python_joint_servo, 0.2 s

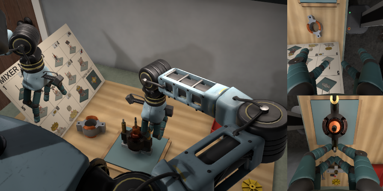R joints 95 43 -100 107 -88 82 -113, 452 -145 138, 0 0 -100, 100 -5 0, 9, tips 19 -13 130, 19 12 131, -19 4 131, -19 -8 131. L joints 103 59 -94 123 -81 92 -119, 392 194 211, 0 -1 -100, -100 6 0, 112, tips 19 64 132, 19 -71 129, -19 -24 131, -19 24 131. Torso joints 754. Base. Camera -116 -324 780, 72 27 -64, 34 -94 -1
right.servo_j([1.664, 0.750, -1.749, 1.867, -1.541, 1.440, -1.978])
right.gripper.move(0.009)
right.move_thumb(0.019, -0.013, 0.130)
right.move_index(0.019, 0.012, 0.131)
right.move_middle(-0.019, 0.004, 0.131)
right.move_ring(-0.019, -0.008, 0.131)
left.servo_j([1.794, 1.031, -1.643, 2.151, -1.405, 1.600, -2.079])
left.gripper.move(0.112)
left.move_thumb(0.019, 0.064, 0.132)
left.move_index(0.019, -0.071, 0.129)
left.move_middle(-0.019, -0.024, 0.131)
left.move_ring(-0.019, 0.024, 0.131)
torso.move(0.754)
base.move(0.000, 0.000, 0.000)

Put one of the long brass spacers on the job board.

right.servo_j([1.715, 0.753, -1.739, 1.870, -1.492, 1.473, -1.982])
right.gripper.move(0.000)
right.move_thumb(0.019, -0.010, 0.129)
right.move_index(0.019, 0.006, 0.128)
right.move_middle(-0.019, -0.002, 0.128)
right.move_ring(-0.019, -0.001, 0.128)
left.servo_j([1.793, 1.032, -1.644, 2.153, -1.407, 1.598, -2.079])
left.move_thumb(0.019, 0.064, 0.131)
left.move_middle(-0.019, -0.024, 0.132)
